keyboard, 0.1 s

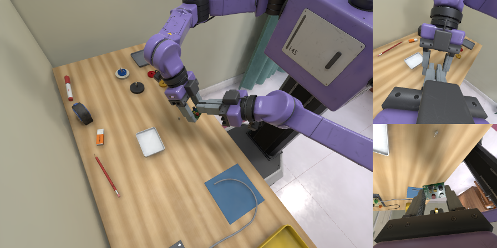R 64 495 368, 48 85 -22, 47 -4 88, 49. L 81 450 356, -80 47 37, 42 0 91, 7. Camera 631, 6 84 54, 100 -7 0

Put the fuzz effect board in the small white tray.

R> s1 x10 L> w1 x1
